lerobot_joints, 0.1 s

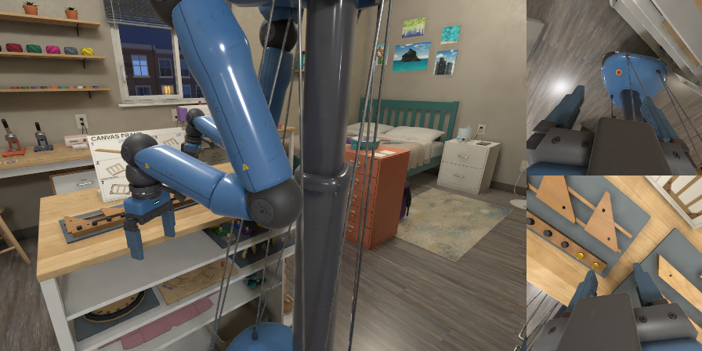R joints 11 6 108 5 -105 -29, 487 -271 127, 16 6 -99, 35 -94 0, 60. L joints -4 -32 138 0 -107 4, 236 206 115, 0 0 -100, 0 -100 0, 94. Torso joints 747. Base. Camera -233 635 472, 37 -87 -31, -92 -39 -1
{"right_j1.pos": 10.5, "right_j2.pos": 5.6, "right_j3.pos": 108.0, "right_j4.pos": 5.4, "right_j5.pos": -105.2, "right_j6.pos": -29.4, "right_grip.pos": 64, "left_j1.pos": -3.7, "left_j2.pos": -31.7, "left_j3.pos": 138.3, "left_j4.pos": 0.0, "left_j5.pos": -106.6, "left_j6.pos": 3.7, "left_grip.pos": 100, "t1.pos": 747.3, "forward.pos": 0.0, "left.pos": 0.0, "turn_left.pos": 0.0}

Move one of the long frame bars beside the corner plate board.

{"right_j1.pos": 16.2, "right_j2.pos": 6.3, "right_j3.pos": 106.6, "right_j4.pos": 6.0, "right_j5.pos": -106.9, "right_j6.pos": -40.2, "right_grip.pos": 60, "left_j1.pos": -3.8, "left_j2.pos": -31.7, "left_j3.pos": 138.3, "left_j4.pos": 0.0, "left_j5.pos": -106.6, "left_j6.pos": 3.8, "left_grip.pos": 100, "t1.pos": 747.3, "forward.pos": 0.0, "left.pos": -0.2, "turn_left.pos": 0.0}
